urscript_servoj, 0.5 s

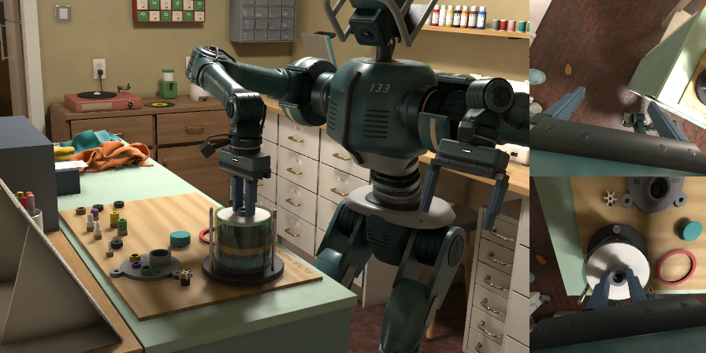R joints 105 13 -105 86 -74 80 -108, 468 -10 148, 0 -1 -100, -5 -100 1, 29. L joints 129 97 -107 127 -91 92 -150, 359 407 220, 34 0 -94, 0 -100 0, 110. Torso joints 353. Base. Camera 1332 928 575, -67 -69 -27, -72 70 2
servoj([1.8373, 0.2249, -1.8376, 1.4979, -1.2916, 1.3995, -1.8803]) # right
rq_move(187) # right
servoj([2.2516, 1.6965, -1.8753, 2.2105, -1.5884, 1.6119, -2.6263]) # left
rq_move(0) # left
set_torso([0.353])
set_base([0.000, 0.000, 0.0000])

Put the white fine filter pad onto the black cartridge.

servoj([1.8133, 0.2187, -1.8508, 1.4972, -1.3101, 1.3800, -1.8754]) # right
rq_move(199) # right
set_base([0.000, 0.000, -0.0001])
